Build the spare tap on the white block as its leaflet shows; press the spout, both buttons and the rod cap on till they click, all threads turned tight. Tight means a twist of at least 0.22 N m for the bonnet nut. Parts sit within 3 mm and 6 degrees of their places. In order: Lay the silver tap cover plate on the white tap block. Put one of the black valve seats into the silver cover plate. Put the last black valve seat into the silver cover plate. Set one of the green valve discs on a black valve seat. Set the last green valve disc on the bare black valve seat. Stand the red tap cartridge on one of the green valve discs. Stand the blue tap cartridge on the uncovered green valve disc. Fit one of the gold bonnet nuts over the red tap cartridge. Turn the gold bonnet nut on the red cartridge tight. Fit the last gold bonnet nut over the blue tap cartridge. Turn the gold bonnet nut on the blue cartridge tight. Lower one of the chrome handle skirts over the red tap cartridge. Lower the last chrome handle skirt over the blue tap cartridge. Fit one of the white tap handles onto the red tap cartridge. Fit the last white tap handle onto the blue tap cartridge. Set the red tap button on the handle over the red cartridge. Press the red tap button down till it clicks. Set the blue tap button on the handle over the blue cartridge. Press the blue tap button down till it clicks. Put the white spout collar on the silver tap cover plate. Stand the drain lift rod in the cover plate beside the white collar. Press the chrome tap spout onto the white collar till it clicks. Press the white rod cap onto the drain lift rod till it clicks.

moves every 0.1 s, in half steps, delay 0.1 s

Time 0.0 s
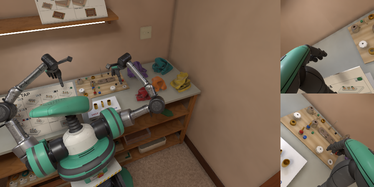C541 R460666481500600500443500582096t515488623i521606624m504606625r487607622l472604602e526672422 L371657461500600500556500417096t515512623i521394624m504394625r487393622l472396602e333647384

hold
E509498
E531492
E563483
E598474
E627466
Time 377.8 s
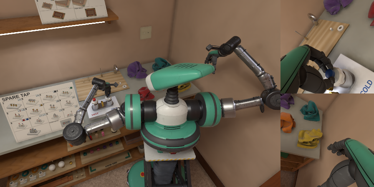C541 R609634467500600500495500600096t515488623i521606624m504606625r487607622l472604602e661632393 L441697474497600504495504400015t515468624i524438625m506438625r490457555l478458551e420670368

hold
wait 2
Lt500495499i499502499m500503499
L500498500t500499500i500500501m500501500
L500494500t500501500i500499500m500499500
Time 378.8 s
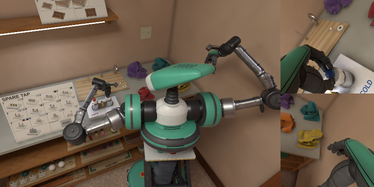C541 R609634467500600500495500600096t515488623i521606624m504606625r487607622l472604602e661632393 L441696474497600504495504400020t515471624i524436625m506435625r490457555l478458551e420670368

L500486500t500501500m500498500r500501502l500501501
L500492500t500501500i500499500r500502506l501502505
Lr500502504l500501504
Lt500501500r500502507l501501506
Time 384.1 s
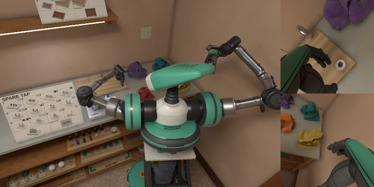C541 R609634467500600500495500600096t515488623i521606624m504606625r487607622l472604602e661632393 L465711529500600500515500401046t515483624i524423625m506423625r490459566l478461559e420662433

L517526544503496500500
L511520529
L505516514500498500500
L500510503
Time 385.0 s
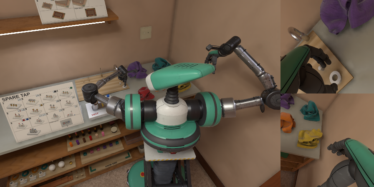C541 R609634467500600500495500600096t515488623i521606624m504606625r487607622l472604602e661632393 L468716535500600500517500401046t515483624i524423625m506423625r490459566l478461559e424664439

L497526498
L497532498
L498530499e500502500
L498524499
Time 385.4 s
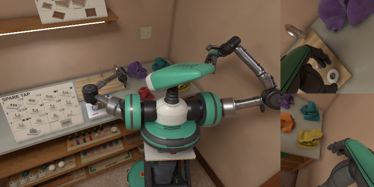C541 R609634467500600500495500600096t515488623i521606624m504606625r487607622l472604602e661632393 L467722535500600500517500401046t515483624i524423625m506423625r490459566l478461559e424665439

L500516500
L500510500
L500504500
hold
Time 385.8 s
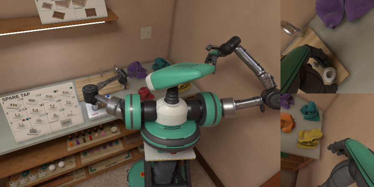C541 R609634467500600500495500600096t515488623i521606624m504606625r487607622l472604602e661632393 L467725535500600500517500401045t515483624i524424625m506423625r490459566l478461559e424665439

hold
Lt500495500i500504500m500505500
hold
Lt500495500i500504500
Lt500496500i500504500m500505500
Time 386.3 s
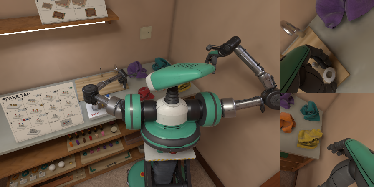C541 R609634467500600500495500600096t515488623i521606624m504606625r487607622l472604602e661632393 L467725535500600500517500401038t515480624i524426625m506427625r490459566l478461559e424665439

Lt500496500i500504500m500504500
Lt500496500i500504500m500504500
Lt500495500i500504500m500505500
Lt500495500i500504500m500502500
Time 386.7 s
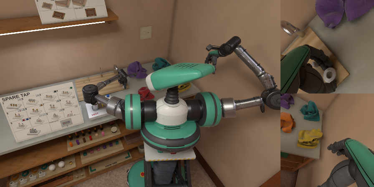C541 R609634467500600500495500600096t515488623i521606624m504606625r487607622l472604602e661632393 L467725535500600500517500401033t515478625i524431625m506431625r490459566l478461559e424665439

Lt500499500i500504500m500499500
Li500504500
Lt500494499i500501500m500503499
Lt501489498i499502499m500505499r500500497l501499498
Lt501487498i499502499m500506499
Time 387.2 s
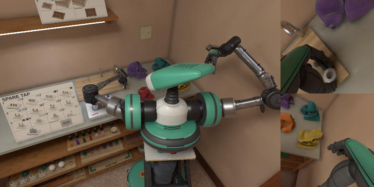C541 R609634467500600500495500600096t515488623i521606624m504606625r487607622l472604602e661632393 L467724535500600500517500401032t515479625i524433626m506431625r490459566l478461559e424665439

Lt501488498i499503499m500504499l501499497
Lr500500497
Li500504499l500500498
Lr500500497l500500498
hold
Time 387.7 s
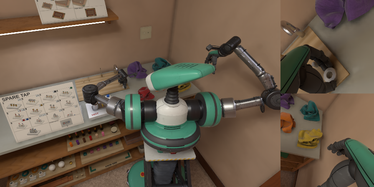C541 R609634467500600500495500600096t515488623i521606624m504606625r487607622l472604602e661632393 L467724535500600500517500401030t515477625i524433625m506432625r491459561l479460555e424665439

Lr499500497l500499498
L499502502
L499498502
L500492500r500499498l500499498
L500482500502498501500
L498470496
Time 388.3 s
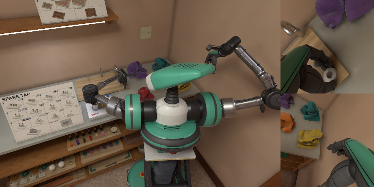C541 R609634467500600500495500600096t515488623i521606624m504606625r487607622l472604602e661632393 L467724535500600500517500401029t515476625i524433625m506432625r490459558l478459552e424665439

L496460492500498500500t500490498i499504499m500505498r500499499
L490458480500496500500
L483460466
L474464452500496500500r500499499l500500499
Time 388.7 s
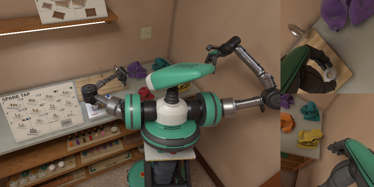C541 R609634467500600500495500600096t515488623i521606624m504606625r487607622l472604602e661632393 L466717533500600500519500402029t515476625i524432625m506432625r490458557l478458551e423664437

L467464441498494499500
L463462430498492499500
L459460422500494500500
L456456417500494500500
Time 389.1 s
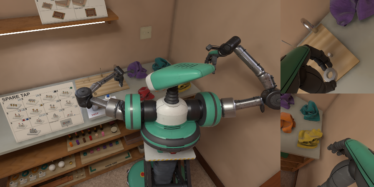C541 R609634467500600500495500600096t515488623i521606624m504606625r487607622l472604602e661632393 L459709520500600501524501403029t515476625i524432625m506432625r490457556l478458551e416662421

L452454412498492499500
L450454408498492499500
L450456405498492499500
L450458402499492502500
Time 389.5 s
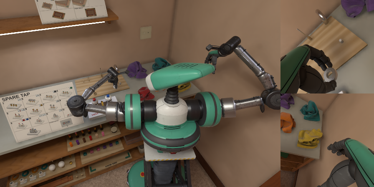C541 R609634467500600500495500600096t515488623i521606624m504606625r487607622l472604602e661632393 L450701504500600501528501404029t515476625i524432625m506432625r490457556l478458551e413662406

L450460402497492500500e506520395
L447462403498492499500
L447462403498492499500
L452472409497492500500
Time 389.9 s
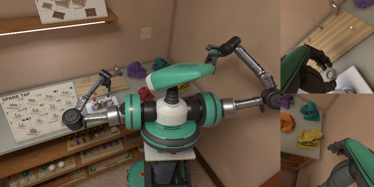C541 R609634467500600500495500600096t515488623i521606624m504606625r487607622l472604602e661632393 L438692482500600501534501406029t515476625i524432625m506432625r490457556l478458551e416667379

L459486420497494500500e531528418
L469510443498496499500e531524435
L482530471500496500500e522518459
L495538491e513506477
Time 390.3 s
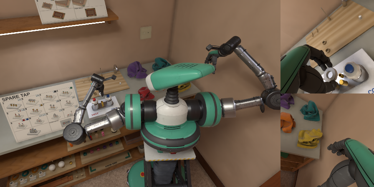C541 R609634467500600500495500600096t515488623i521606624m504606625r487607622l472604602e661632393 L431691468500600501538501408029t515476625i524432625m506432625r490457556l478458551e422671365

L500528500
L500518500498498499500
hold
hold
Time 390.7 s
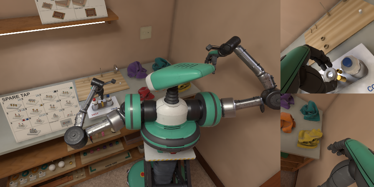C541 R609634467500600500495500600096t515488623i521606624m504606625r487607622l472604602e661632393 L430696467500600501540500408029t515476625i524432625m506432625r490457556l478458551e422671364

hold
L500506503499500502500
L500514503
L500524503497500500500
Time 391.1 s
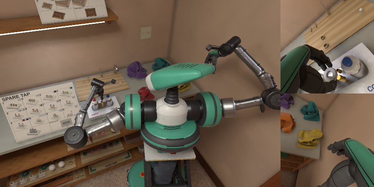C541 R609634467500600500495500600096t515488623i521606624m504606625r487607622l472604602e661632393 L430697468500600500540500408029t515476625i524432625m506432625r490457556l478458551e422671364

L500530503497500500500
L499534502
L500534500499500502500
L500528500
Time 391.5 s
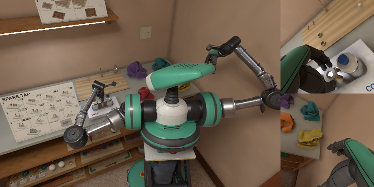C541 R609634467500600500495500600096t515488623i521606624m504606625r487607622l472604602e661632393 L430703468499600499540499408029t515476625i524432625m506432625r490457556l478458551e422670364

L500522500
L500516500
L500510500
hold
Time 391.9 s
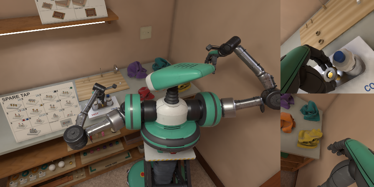C541 R609634467500600500495500600096t515488623i521606624m504606625r487607622l472604602e661632393 L430708468499600498540499408029t515476625i524433625m506432625r490457556l478458551e423669363

hold
hold
Lt500495499i500502499m500503499
Lt501500500i500500501m500501500
Lt500501500i500499500m500499500
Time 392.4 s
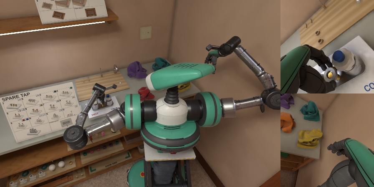C541 R609634467500600500495500600096t515488623i521606624m504606625r487607622l472604602e661632393 L430708468499600498540499408030t515477625i524432625m506432625r490457556l478458551e423669363

Lt500501500i500498500m500498500
Lt500502500i500498500m500497500
Lt500503500i500497500m500497500
Lt500504500i500496500m500496500r500500503l501501503
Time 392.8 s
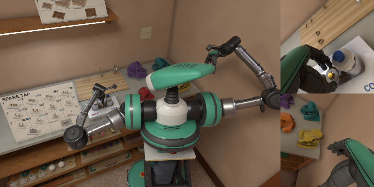C541 R609634467500600500495500600096t515488623i521606624m504606625r487607622l472604602e661632393 L430708468499600498540499408034t515479625i524430625m506430625r490457556l478458551e423669363

Lt500502500i500496500r500501504l500501503
Lr500502507l501502506
Lm500499500l500501503
L500496500t500499500r500500504e500508500
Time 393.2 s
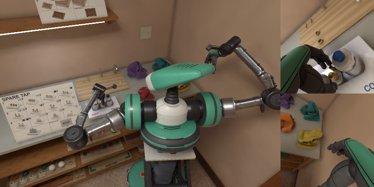C541 R609634467500600500495500600096t515488623i521606624m504606625r487607622l472604602e661632393 L430708468499600498540499408041t515482625i524426625m506426625r490459562l478460556e423669363

L500492500r500500502l500500502
L500484500r500500502
L500472500
L500470500r500500502l500500502
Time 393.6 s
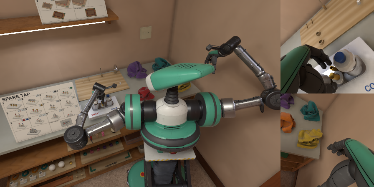C541 R609634467500600500495500600096t515488623i521606624m504606625r487607622l472604602e661632393 L430704468499600498540499408040t515481625i524426625m506426625r490459565l478460558e423670363

L500474500r500501501
L500482500l501500501
Ll501500501
hold
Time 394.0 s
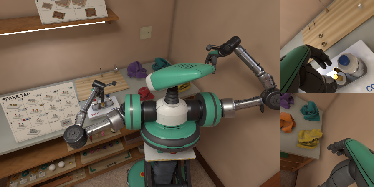C541 R609634467500600500495500600096t515488623i521606624m504606625r487607622l472604602e661632393 L430701468499600498540499408040t515481625i524426625m506426625r490460566l479460559e422670364

hold
L500496500
L500490500
L500478500
L500468500
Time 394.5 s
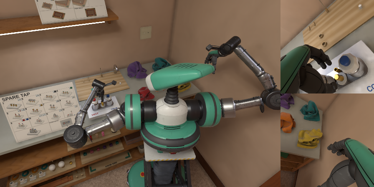C541 R609634467500600500495500600096t515488623i521606624m504606625r487607622l472604602e661632393 L430699468499600498540499408040t515481625i524426625m506426625r490460566l479461560e422670365

L500460500
L500458500e491506518
L500466500e492504519
L500476500
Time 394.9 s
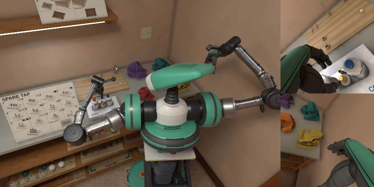C541 R609633467500600500495500600096t515488623i521606624m504606625r487607622l472604602e661631392 L430691468499600499540499408040t515481625i524426625m506426625r490460566l479461560e420671368

hold
L500496500
hold
hold
B501501499
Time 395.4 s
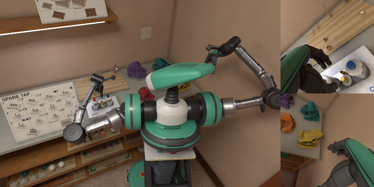C541 R609634467500600500495500600096t515488623i521606624m504606625r487607622l472604602e661631393 L430690468499600498540499408040t515481625i524426625m506426625r490460566l479461560e420670368

B507505493
B517513483
B525520474
B527522472
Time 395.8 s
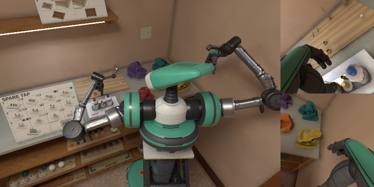C541 R608634469500600501499499600096t515488623i521606624m504606625r487607622l472604602e657632393 L430689477498600499536500407040t515481625i524426625m506426625r490460566l479461560e415670379

B521516479
hold
hold
hold
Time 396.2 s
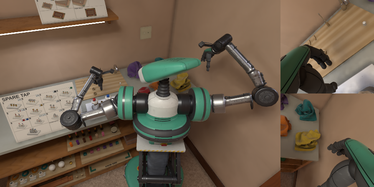C541 R605634474500600500503500600096t515488623i521606624m504606625r487607622l472604602e652631394 L427690488499600498533498406040t515481625i524426625m506426625r490460566l479461560e410670389

hold
hold
hold
hold
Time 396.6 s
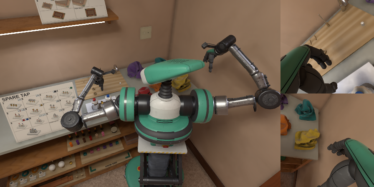C541 R605634473500600500503500600096t515488623i521606624m504606625r487607622l472604602e653632394 L428690487499600498533499406040t515481625i524426625m506426625r490460566l479461560e410670388

hold
hold
hold
hold
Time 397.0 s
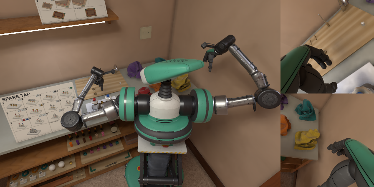C541 R606634472500600500503500600096t515488623i521606624m504606625r487607622l472604602e653631394 L428689487499600499533499406040t515481625i524426625m506426625r490460566l479461560e410670388

Lt499502500i499497501m500501499
Lt500510501i498488502m499513492
Lt499521501i495478501m499528473
Lt500527499i493474498m500528462
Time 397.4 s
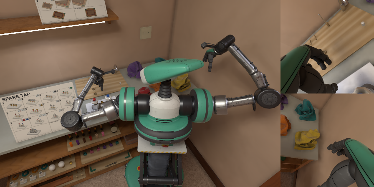C541 R606634472500600500502500600096t515488623i521606624m504606625r487607622l472604602e653631394 L428690487499600498533499406048t515490626i522414628m505440616r490460566l479461560e410670388

Lt500522497i494480496m501515463
Li496490497m501503477
Lm500501490
Li499498499m500501494
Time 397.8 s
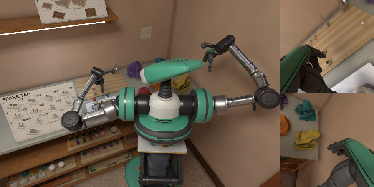C541 R606634472500600500503500600096t515488623i521606624m504606625r487607622l472604602e653631394 L428690487499600498533499406071t515511623i516396624m506455578r490460566l479461560e410670388

Lt501500500i499501500
L500496500t500494501i499507501
L500490500t500489501i499511501
L498486511500498500500t500486500i500510500
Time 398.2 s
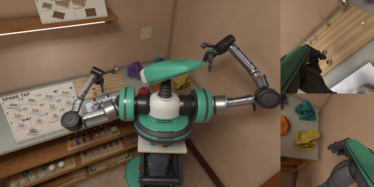C541 R606634472500600500503500600096t515488623i521606624m504606625r487607622l472604602e653631394 L428689487499600498533499406061t515506624i515404626m506456575r490460566l479461560e410670389

L494484523t500488496
L490486541500496500500t500489490i500507491
L486492558500496500500t501487483i501510484
L482498574500494500500t501490486i501510483
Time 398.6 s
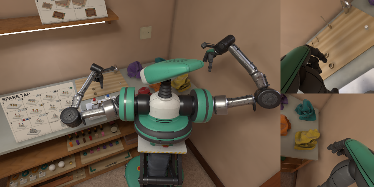C541 R606634472500600500503500600096t515488623i521606624m504606625r487607622l472604602e653631394 L427686493499600498535499406042t515492618i515415622m506456575r490460566l479461560e408668394

L479500589500494500500t501488491i501509489
L478502598502494501500t500489497i501510496
L475502603503492499500t501489499i501510499
L474502605503492499500t501491500i501511500
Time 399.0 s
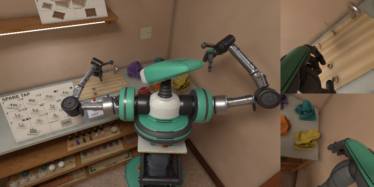C541 R606634472500600500503500600096t515488623i521606624m504606625r487607622l472604602e653632394 L423686511499600498538498408021t517478607i517427608m506456575r490460566l479461560e405663409

L474502605502492501500i501505500
L475504606503492502500i500504500
L475508606503492502500t499506499i500503499m500500499l500500499
L474510605502492501500t499506500i500501500m501500500l500501500e522482586
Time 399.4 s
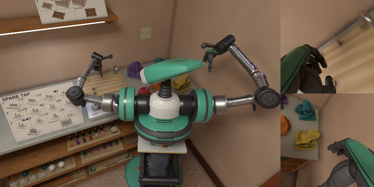C541 R606634472500600500503500600096t515488623i521606624m504606625r487607622l472604602e653632394 L417688535500600499544499410011t517471607i517435608m506456574r490460566l479461560e407660433

L474512605502494501500t500499500i500501500m501500500e532486589
L472508607504492501500t501497500m500500501e538486590
L475516606503492499500t501495500
L476512597503492502500t500499499i500502499m499500500
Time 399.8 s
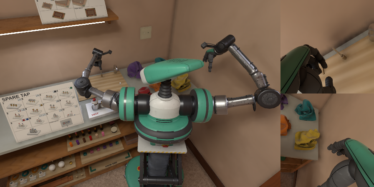C541 R606634472500600500503500600096t515488623i521606624m504606625r487607622l472604602e653632394 L412690557501600499549498413010t517472606i518436608m506457575r490460566l479461560e415657452

L480512585503494502500i500501500
L482508567503496502500
L485508552502496501500t500497499i500503499m500500498r500499499l500499499
L490510534t500499500i500499500m500500499r500500499l500500499
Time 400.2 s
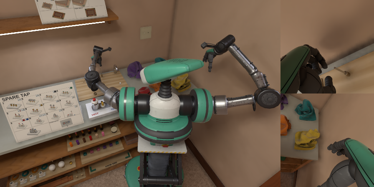C541 R606634473500600500503500600096t515488623i521606624m504606625r487607622l472604602e653632394 L409693571501600499552499414009t517471606i518437608m506457574r490460566l479461559e426657466

L495512518i500499500m500500501r500500501l500499500
L497508505t500500501r500500501l500500501
Lm500500501
L498500499
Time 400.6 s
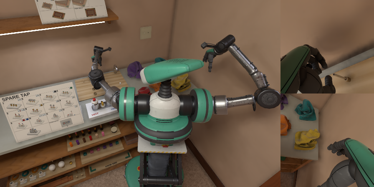C541 R606634473500600500503500600096t515488623i521606624m504606625r487607622l472604602e653631394 L408695574500600499552499415008t517470606i518436608m506457574r490460566l478461560e429657468

hold
hold
L499504502
L499510502502498501500
L501518503
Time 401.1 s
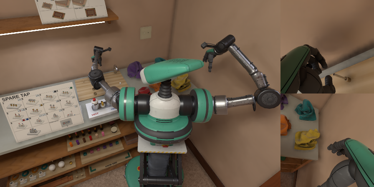C541 R606634472500600500503500600096t515488623i521606624m504606625r487607622l472604602e653631394 L408695574500600500552500415008t517469607i518436608m506457574r490460566l478461560e429658468

L500528500
L500534500
L498534499
L500530500
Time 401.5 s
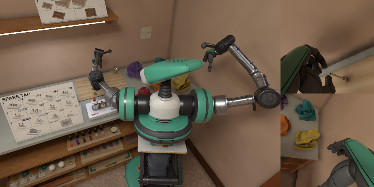C541 R606634472500600500503500600096t515488623i521606624m504606625r487607622l472604602e653632394 L408701574500600500553500415008t517469607i518436608m506457574r490460566l478461560e428660468

L500524500
L500518500
L500510500
hold
